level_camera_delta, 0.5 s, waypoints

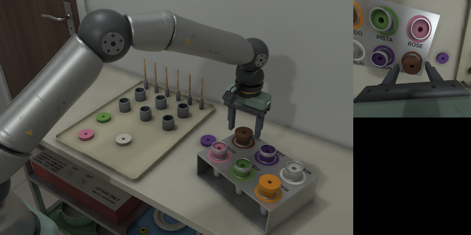R 172 612 812, 0 100 0, -81 0 59, 66. Base. Camera 735, -1 57 82, 100 2 0

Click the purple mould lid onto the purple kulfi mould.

R463460543 B500500500
